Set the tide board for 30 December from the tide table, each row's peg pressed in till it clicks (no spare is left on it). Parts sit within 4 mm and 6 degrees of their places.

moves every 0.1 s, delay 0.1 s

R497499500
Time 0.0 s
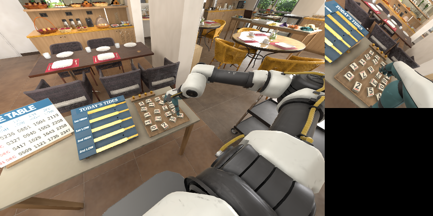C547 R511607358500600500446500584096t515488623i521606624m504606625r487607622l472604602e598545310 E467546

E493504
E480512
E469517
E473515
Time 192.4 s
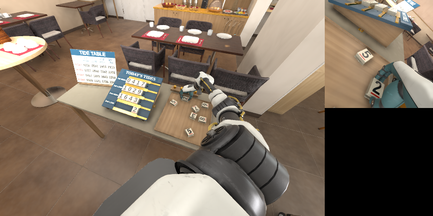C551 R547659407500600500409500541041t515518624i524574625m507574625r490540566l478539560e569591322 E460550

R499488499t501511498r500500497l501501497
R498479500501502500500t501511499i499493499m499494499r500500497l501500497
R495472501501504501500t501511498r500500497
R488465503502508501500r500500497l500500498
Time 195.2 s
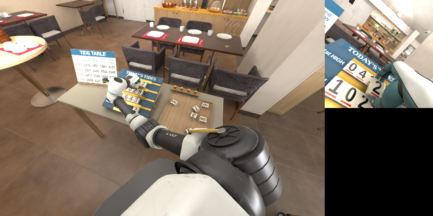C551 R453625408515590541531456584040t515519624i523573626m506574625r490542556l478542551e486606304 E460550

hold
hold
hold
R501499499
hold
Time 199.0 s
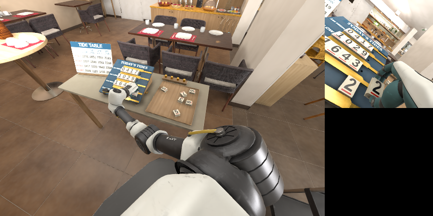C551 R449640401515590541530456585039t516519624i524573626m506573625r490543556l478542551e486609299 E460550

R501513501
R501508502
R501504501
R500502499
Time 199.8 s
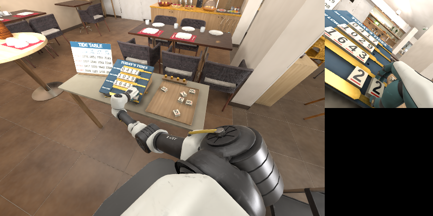C551 R449649401515590540531457585039t515519624i524573626m506574625r490543556l478542551e487609300 E460550

R498500502492500503500
R498499501494500502500
hold
hold
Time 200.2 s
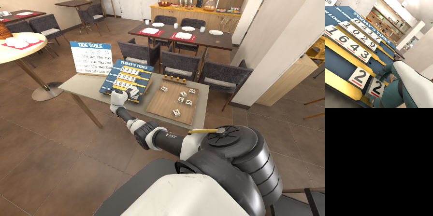C551 R448649402511594532532466588039t515519624i523574626m506574625r490543556l478542551e485606302 E460550

Rt500508499i499494499m500495499
Rt500503500i500498500m500498500
Rt500499500i500501500m500501500
Rt500497500i500503500m500503500
Rt500495500i500505500m500505500
R500499499
Rt500498500
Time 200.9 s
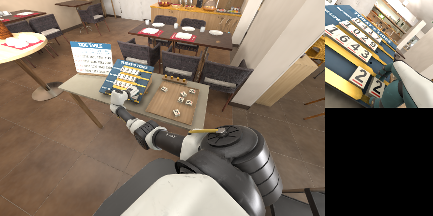C551 R448649402511594532532467589047t515515624i523578626m506578625r490543556l478542551e486606302 E460550

Rr500498503l500499503
R501497499
R506495496
R511493492r500499503l501498503
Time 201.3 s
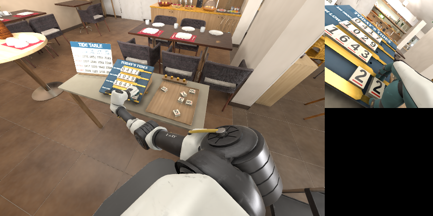C551 R448649402511594532532467589050t515514624i523579626m506579625r490541559l478541553e486606302 E460550

R517492486r500498503l501498503
R520493481501500499500r500498503l501499503
R518501477r500499503
R510508477l500500502
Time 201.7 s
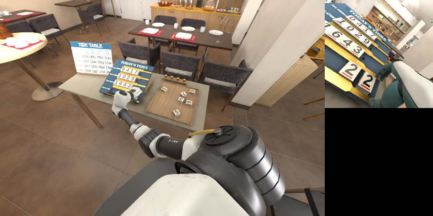C551 R455647396512594532532466588050t515514624i523579626m506579625r490539562l479539556e490613296 E460550

R498511485r500500502
R487509494l500500502
R479505503r500501501
R475502507r500501501
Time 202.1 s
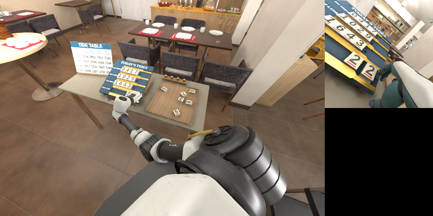C551 R453652392512594532532465588050t515514624i523579626m506579625r490539564l478539558e491616292 E460550

R473499509r500501501
R474498508
R481498505r500500501
R488498503
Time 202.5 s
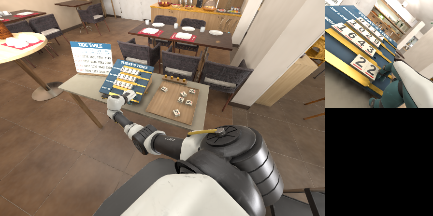C551 R443652396512594532532465588050t515514624i523579626m506579625r490540565l478539559e484608298 E460550

hold
R500496498
R501493496
R500489495
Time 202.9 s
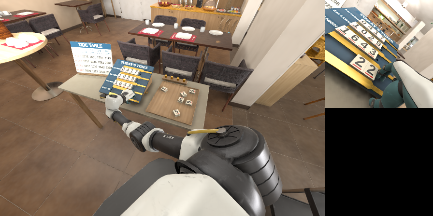C551 R442652396512594532532466588050t515514624i523579626m506579625r490540566l478539559e482605300 E460550

R499482494
R500478492499498500500
R505479490498495501500
R512482490497491501500
